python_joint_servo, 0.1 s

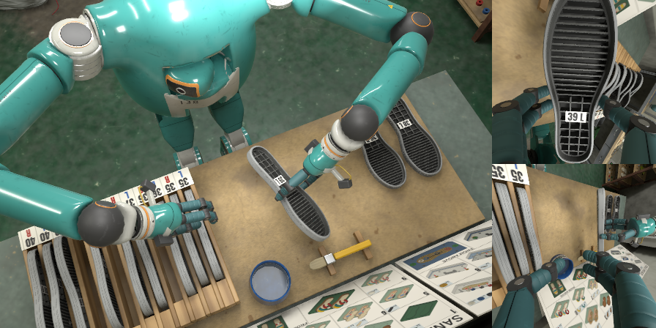R joints 98 76 -70 103 129 -63 -46, 477 -121 259, 2 64 -77, 0 77 64, 25, tips 0 -22 145, 12 21 146, -12 21 147. L joints 72 65 -47 112 -79 66 -14, 462 92 170, 8 -60 -80, 29 -75 59, 66, tips 0 43 145, 12 -41 147, -12 -38 146. Torso joints 460. Base. Camera 727 -110 1118, -35 13 -93, 38 92 -2
right.servo_j([1.712, 1.331, -1.222, 1.791, 2.249, -1.107, -0.810])
right.gripper.move(0.025)
right.move_thumb(0.000, -0.022, 0.145)
right.move_index(0.012, 0.021, 0.146)
right.move_middle(-0.012, 0.021, 0.147)
left.servo_j([1.255, 1.143, -0.813, 1.952, -1.381, 1.147, -0.239])
left.gripper.move(0.066)
left.move_thumb(0.000, 0.043, 0.145)
left.move_index(0.012, -0.041, 0.147)
left.move_middle(-0.012, -0.038, 0.146)
torso.move(0.460)
base.move(0.000, 0.000, 0.000)

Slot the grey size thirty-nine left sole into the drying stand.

right.servo_j([1.706, 1.240, -1.217, 1.808, 2.239, -0.997, -0.753])
right.move_thumb(0.000, -0.021, 0.146)
right.move_middle(-0.012, 0.020, 0.147)
left.servo_j([1.262, 1.053, -0.785, 1.971, -1.347, 1.120, -0.391])
left.gripper.move(0.051)
left.move_thumb(0.000, 0.019, 0.140)
left.move_index(0.012, -0.021, 0.144)
left.move_middle(-0.012, -0.018, 0.142)
